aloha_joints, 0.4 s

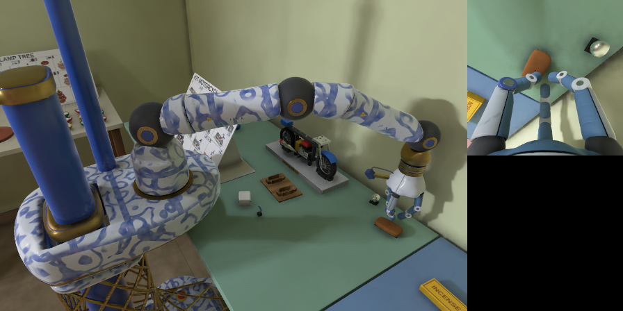R joints 32 73 2 41 -2 66 -39, 609 -332 48, 0 0 -100, 99 14 0, 13, tips 0 -15 147, 13 7 147, -12 7 147. Torso joints 573. Base. Camera -90 -684 674, 40 74 -54, 87 -49 -3
[0.555, 1.271, 0.029, 0.720, -0.027, 1.155, -0.679, 0.09, 0.000, -0.015, 0.147, 0.013, 0.007, 0.147, -0.012, 0.007, 0.147, 0.573, 0.000, 0.000, 0.000]

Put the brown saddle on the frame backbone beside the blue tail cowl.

[0.558, 1.280, 0.029, 0.715, -0.027, 1.147, -0.684, 0.12, 0.000, -0.020, 0.145, 0.015, 0.008, 0.147, -0.015, 0.009, 0.147, 0.573, 0.000, 0.000, 0.000]
